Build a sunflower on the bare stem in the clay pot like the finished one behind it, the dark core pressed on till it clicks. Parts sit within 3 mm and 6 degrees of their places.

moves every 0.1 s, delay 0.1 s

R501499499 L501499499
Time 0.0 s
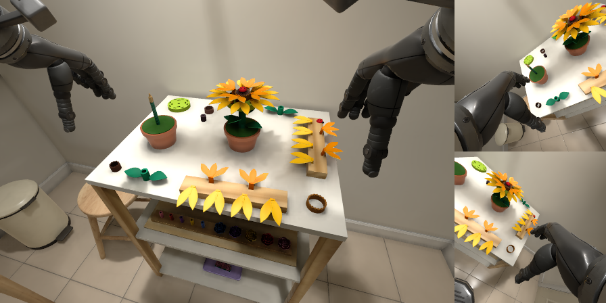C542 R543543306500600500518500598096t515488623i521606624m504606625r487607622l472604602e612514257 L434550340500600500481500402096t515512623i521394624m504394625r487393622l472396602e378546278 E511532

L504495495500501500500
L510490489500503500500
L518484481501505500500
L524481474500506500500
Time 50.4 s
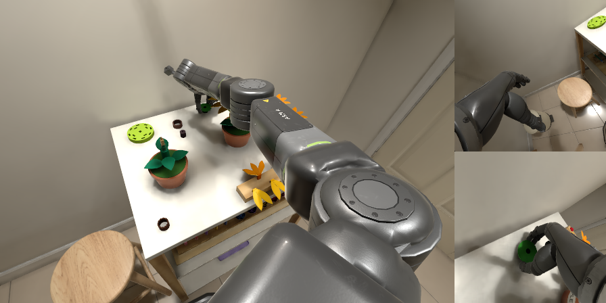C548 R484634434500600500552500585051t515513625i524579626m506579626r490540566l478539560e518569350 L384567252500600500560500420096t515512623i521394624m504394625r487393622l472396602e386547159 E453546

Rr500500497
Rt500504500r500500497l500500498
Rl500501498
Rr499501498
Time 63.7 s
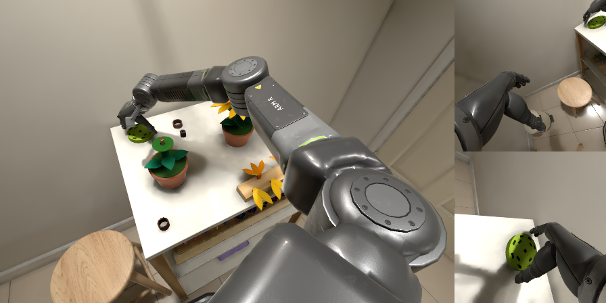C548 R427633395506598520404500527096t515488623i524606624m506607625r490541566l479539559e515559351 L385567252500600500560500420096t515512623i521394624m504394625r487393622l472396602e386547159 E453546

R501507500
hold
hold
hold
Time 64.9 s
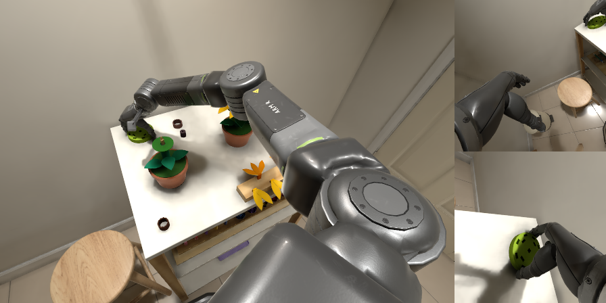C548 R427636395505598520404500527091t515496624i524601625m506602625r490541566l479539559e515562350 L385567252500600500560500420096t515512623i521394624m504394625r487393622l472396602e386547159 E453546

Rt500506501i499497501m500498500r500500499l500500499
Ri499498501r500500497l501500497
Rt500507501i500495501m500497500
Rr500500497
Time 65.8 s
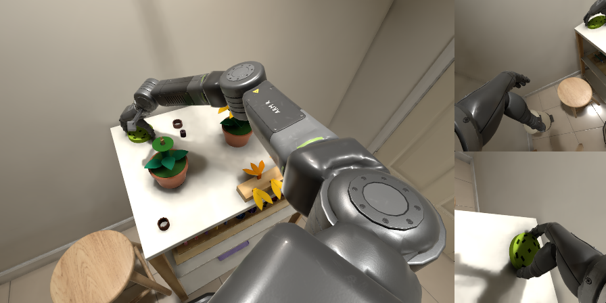C548 R427636395505598520404500527086t515498625i524599625m506599625r490540561l479539555e515562350 L385567252500600500560500420096t515512623i521394624m504394625r487393622l472396602e386547159 E453546

R505477494500502500500t500503500m500499500r500501500e509481504
R511473487500504500500t500504500i500496500e517474506
R517464480500505500500t500505500e526468507
R522460473500506500500m500498500r500500499e533468506
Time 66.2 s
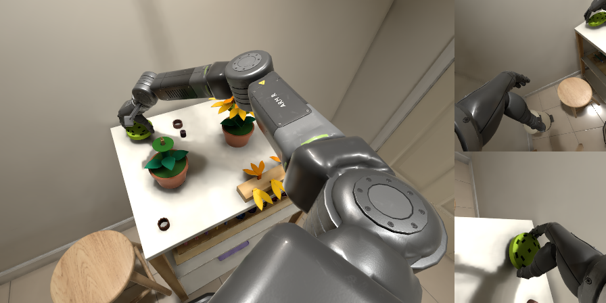C548 R428628393506598520404500529086t515498624i523599626m506599625r490541560l478540554e518555352 L385567252500600500560500420096t515512623i521394624m504394625r487393622l472396602e386547159 E453546

R524456470500506500500e534469504
R524457469499507500500t501503500r499500500
R525458469499507500500t501502500i500498500m500499500r500500501l500500501
R525458468499507499500t501501500r500500502l501500502
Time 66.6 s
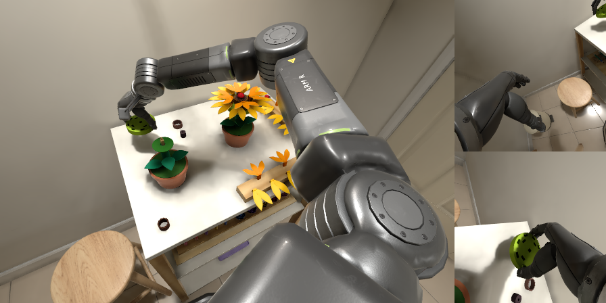C548 R437612382507598520407499537084t515499624i524599625m506598625r490541560l478540554e531543354 L384567252500600500560500420096t515512623i521394624m504394625r487393622l472396602e386548159 E453546

R526459467500506499500i500499500r500499502
R526460466500506499500t500501501m500500501r500499502l501499502e524482496
R527462465499507500500r500500502e522483495
R528465464499507499500t499501500m500501500r500500502e520482494
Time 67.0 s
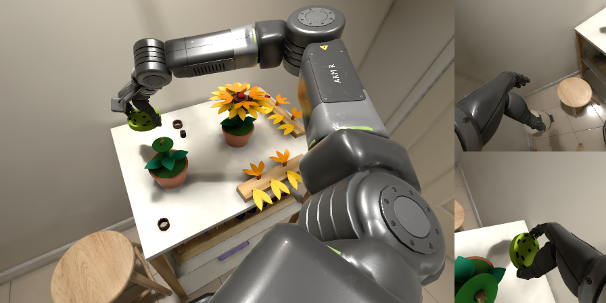C548 R447596369509598519411499545085t516498624i524598625m506598625r490541562l479540556e543536353 L384567252500600500560500420096t515512623i521394624m504394625r487393622l472396602e386548159 E453546

R528470465499506499500l500500501
R526479467500505499500
R521491473500504499500r500500501l500500501
R516501479499503499500
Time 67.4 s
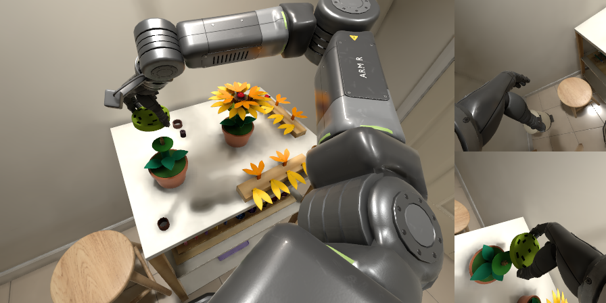C548 R458584355510598518415499553086t515498624i524598625m506599625r490541564l479539558e551530351 L384567252500600500560500420096t515512623i521394624m504394625r487393622l472396602e386547160 E453546

R510509487499503499500
R505512493
R502513497
R501510499500501500500
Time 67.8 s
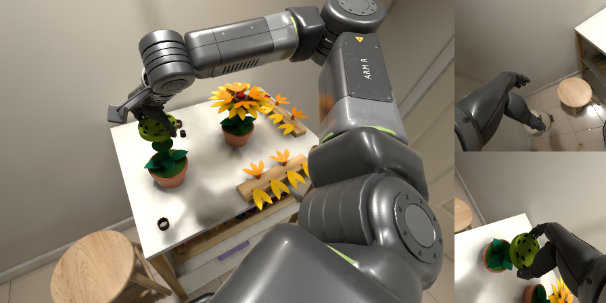C548 R462587349512598518417500556086t515498624i524598625m506599625r490541565l479539558e553531351 L384567252500600500560500420096t515512623i521394624m504394625r487393622l472396602e386547160 E453546

R501505500
hold
hold
hold
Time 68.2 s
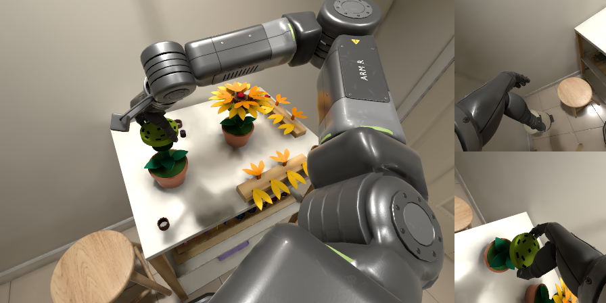C548 R463589348512598517418500557086t515498624i524598625m506599625r490541565l479539558e552533351 L384567252500600500560500420096t515512623i521394624m504394625r487393622l472396602e386547160 E453546

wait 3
R500502498502501499500
R500505497504501498500
R500507498504501498500
R500507499e494497500
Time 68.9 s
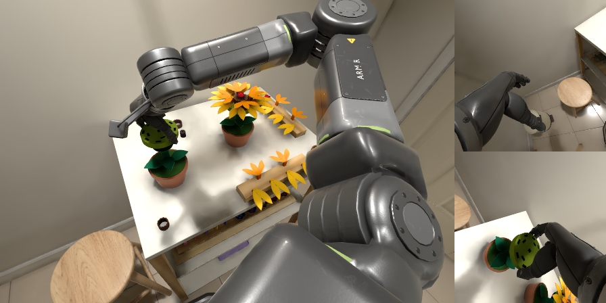C548 R463591348514597521418499558086t515498624i524598625m506599625r490541565l479539558e551532351 L384567252500600500560500420096t515512623i521394624m504394625r487393622l472396602e386547160 E453546

R500507500e496499500
R500505500
R501505500
R501503500500499500500
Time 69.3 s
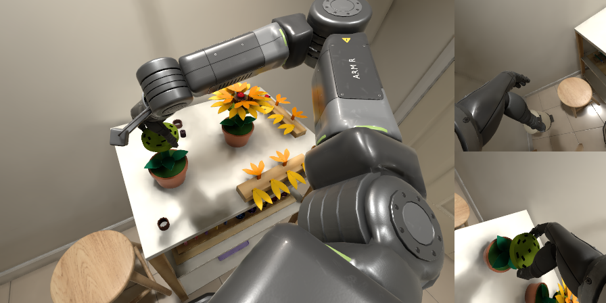C548 R462594348514597521419499558086t515498624i524598625m506599625r490541565l479539558e549532351 L384567252500600500560500420096t515512623i521394624m504394625r487393622l472396602e386547160 E453546

R501502499500496500500
R501500499500494500500
R501500500500495500500
R501500500t501501500
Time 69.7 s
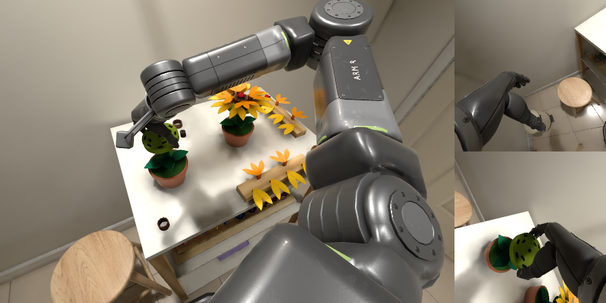C548 R463595348513597522416499554086t515498624i524599625m506599625r490541565l479539558e550533351 L384567252500600500560500420096t515512623i521394624m504394625r487393622l472396602e386547160 E453546

R501500500500503500500
R501500500500507500500
R500500500500509500500
R500500500500508500500
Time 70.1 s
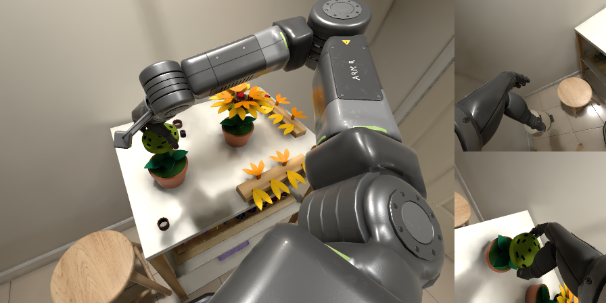C548 R463595348514597522418499558086t515498624i524599625m506599625r490541565l479539558e550533352 L384567252500600500560500420096t515512623i521394624m504394625r487393622l472396602e386547160 E453546

R500500500500505500500
R500500500t500501500
R500500500500497500500
R501499499500494500500
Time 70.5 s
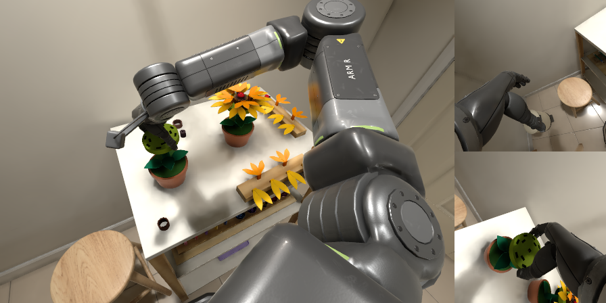C548 R462595348516597520422499563086t515498624i524599625m506599625r490541565l479539558e547533352 L384567252500600500560500420096t515512623i521394624m504394625r487393622l472396602e386547160 E453546

R501500499500495500500
R501500500
hold
hold
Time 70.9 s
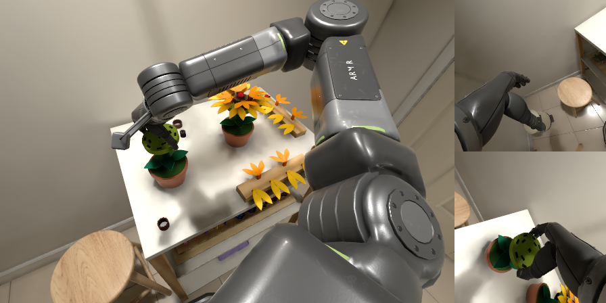C548 R462596348515597521419499558086t515498624i524599625m506599625r490541565l479539558e548534352 L384567252500600500560500420096t515512623i521394624m504394625r487393622l472396602e386547160 E453546

hold
R502501501495500504500t500501500
R503502502490500506500t500501500i500499500
R503504503492500505500t500499500i500501500m500501500
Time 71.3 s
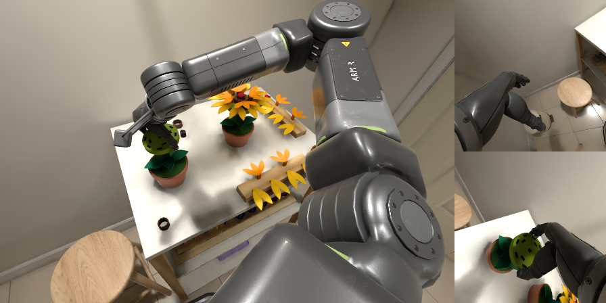C548 R463596348512598517419499558086t515498624i524598625m506599625r490541565l479539558e550534352 L384567252500600500560500420096t515512623i521394624m504394625r487393622l472396602e386547160 E453546

R501505501t500498500i500502500m500502500
R500504500t500497500i500503500m500503500
R500503499m500501500
Rt500497500i500499500m500499500
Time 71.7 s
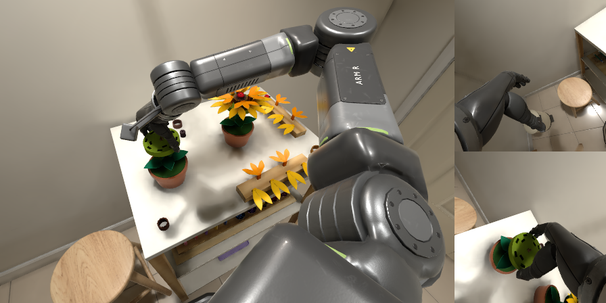C548 R463598348509599512419500558091t515495624i524602625m506601625r490541565l479539558e554537351 L384567252500600500560500420096t515512623i521394624m504394625r487393622l472396602e386547159 E453546

Rt500499500m500498500r500500501l500500501
Ri500498500m500498500
Rt500505501i500494501m500495500
Rt500507501i500496501m500498500
Rt500508501i500496501m500498500r500500497l500501498
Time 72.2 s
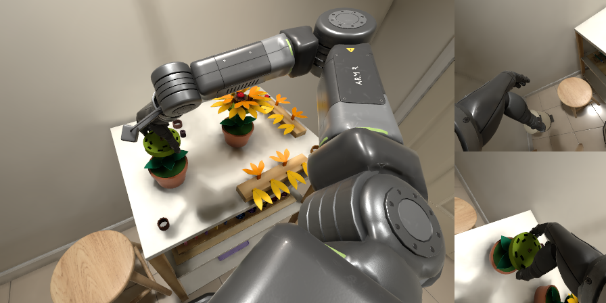C548 R463598348509599513419500558089t515495624i524600625m506599625r490541565l479539559e554537352 L384567252500600500560500420096t515512623i521394624m504394625r487393622l472396602e386547160 E453546

Rt500508501i499496501m500497500l501500497
R501499500500498500500i499495501r500500497l501500497
R500499500500496500500r500500497l501500498
R501499500500494500500l500501498e507498499
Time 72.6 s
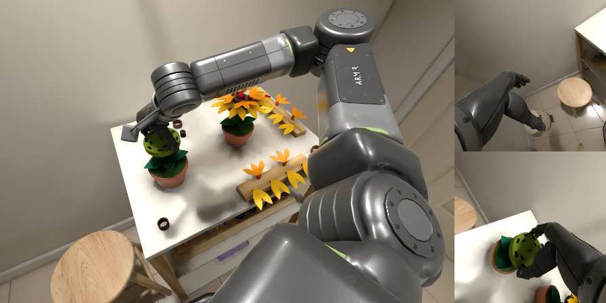C548 R463598348509599513418500557086t515498624i524599625m506598625r490540563l479539557e554537352 L384567252500600500560500420096t515512623i521394624m504394625r487393622l472396602e386547160 E453546

R501499500500493500500
R501499500500494500500r500501498l500501498
hold
R500499500500502500500
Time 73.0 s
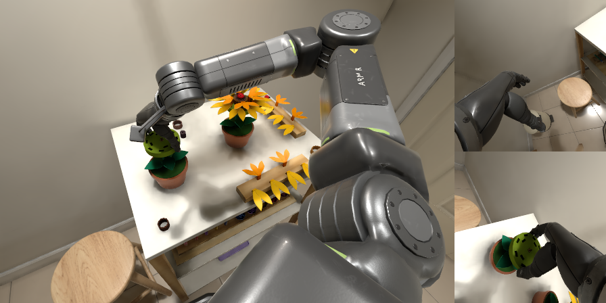C548 R463599349508599513413500550085t516498624i523598625m506598625r490541560l479540554e556537351 L384567252500600500560500420096t515512623i521394624m504394625r487393622l472396602e386548160 E453546

R500500500500508500500
R500500500500513500500
R500499499500516501500
R500499499500513500500
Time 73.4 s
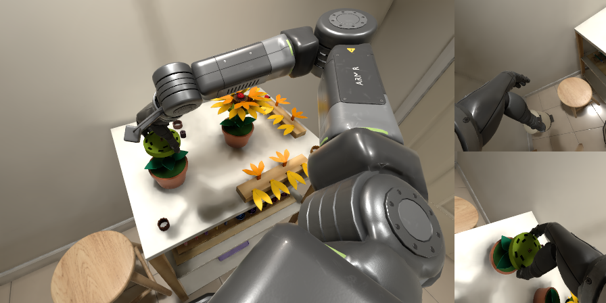C548 R463599349509599512418500558087t515497624i524599625m506598625r490541559l479541553e553537352 L384567252500600500560500420096t515512623i521394624m504394625r487393622l472396602e386548160 E453546

hold
R501499500500498500500
R502499500500491500500
R502499500500489500500
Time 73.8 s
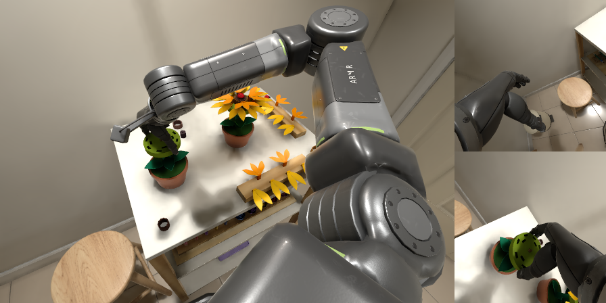C548 R463599348510599511425500566087t515496624i524599625m506598625r490541559l479541553e551537352 L384567252500600500560500420096t515512623i521394624m504394625r487393622l472396602e386548159 E453546

hold
hold
hold
R501499499500498500500
